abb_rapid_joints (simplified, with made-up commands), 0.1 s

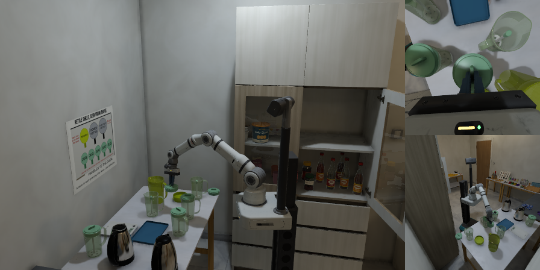R joints 36 54 71 13 59 70, 620 -356 227, 8 19 -98, 92 -40 0, 7. Torso joints 600. Base. Camera 434 1971 1255, -2 -96 -27, -100 2 -1
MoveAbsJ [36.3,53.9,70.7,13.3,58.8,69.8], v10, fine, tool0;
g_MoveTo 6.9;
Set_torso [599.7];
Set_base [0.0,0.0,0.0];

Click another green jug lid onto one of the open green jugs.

MoveAbsJ [34.9,53.8,69.2,13.7,58.3,80.5], v150, fine, tool0;
g_MoveTo 0.0;
Set_base [-0.1,0.0,0.0];
